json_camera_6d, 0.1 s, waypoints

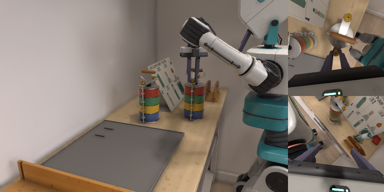R 596 -247 1355, -38 88 29, -32 -42 85, 128. L 248 -83 1216, 2 96 29, 100 -3 4, 24. Base. Camera 1376, -2 -95 -30
{"right": {"position": [0.596, -0.247, 1.355], "rotation": [-0.869, -0.229, -0.439, -0.320, -0.416, 0.851], "gripper": 0.128}, "left": {"position": [0.248, -0.083, 1.216], "rotation": [-0.051, -0.292, 0.955, 0.999, -0.029, 0.044], "gripper": 0.024}, "base": [0.000, 0.000, 0.000]}

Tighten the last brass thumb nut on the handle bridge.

{"right": {"position": [0.596, -0.247, 1.355], "rotation": [-0.863, -0.229, -0.451, -0.333, -0.413, 0.848], "gripper": 0.128}, "left": {"position": [0.248, -0.081, 1.216], "rotation": [0.707, -0.218, 0.673, 0.707, 0.198, -0.679], "gripper": 0.000}, "base": [0.001, 0.000, -0.001]}
